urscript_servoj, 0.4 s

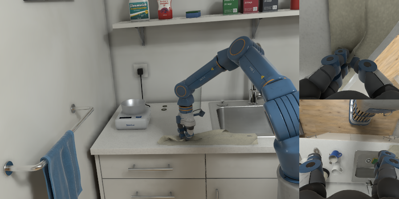R joints -21 -2 -10 105 -20 82 -75, 358 -221 1279, 0 0 -100, 0 100 0, 115, tips 0 -72 116, 15 70 117, -15 70 117. L joints -2 63 -65 81 50 53 -34, 482 470 938, 3 1 -100, -87 -50 -3, 0, tips 0 7 116, 16 -9 120, -16 -8 120. Torso joints 261. Camera -790 423 1514, 94 15 -30, 13 -99 -8
servoj([-0.3666, -0.0325, -0.1779, 1.8285, -0.3531, 1.4236, -1.3154]) # right
rq_move(0) # right
set_thumb([0.000, -0.072, 0.116]) # right
set_index([0.015, 0.070, 0.117]) # right
set_middle([-0.015, 0.070, 0.117]) # right
servoj([-0.0300, 1.0982, -1.1310, 1.4063, 0.8673, 0.9282, -0.5996]) # left
rq_move(255) # left
set_thumb([0.000, 0.007, 0.116]) # left
set_index([0.016, -0.009, 0.120]) # left
set_middle([-0.016, -0.008, 0.120]) # left
set_torso([0.261])

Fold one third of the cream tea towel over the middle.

servoj([-0.0338, 1.0957, -1.1324, 1.4091, 0.8655, 0.9288, -0.5981]) # left
set_thumb([0.000, 0.000, 0.112]) # left
set_index([0.015, -0.004, 0.117]) # left
set_middle([-0.015, -0.004, 0.117]) # left
